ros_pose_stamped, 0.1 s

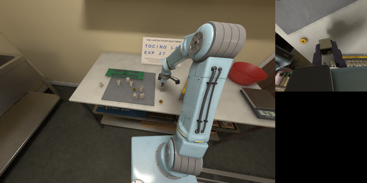R 516 -24 901, 1 1 -100, 93 -36 0, 25. Base. Camera 16 182 1450, 63 -2 -78, -4 -100 0
pose: {position: {x: 0.5158, y: -0.0239, z: 0.9006}, orientation: {x: -0.826, y: -0.564, z: -0.004, w: 0.001}}
gripper: {position: 0.0245}
base: {forward: 0.0000, left: 0.0000, turn_left: 0.000}

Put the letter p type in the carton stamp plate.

pose: {position: {x: 0.5284, y: -0.0845, z: 0.9007}, orientation: {x: -0.890, y: -0.456, z: -0.004, w: 0.000}}
gripper: {position: 0.0000}
base: {forward: -0.0001, left: -0.0001, turn_left: 0.000}
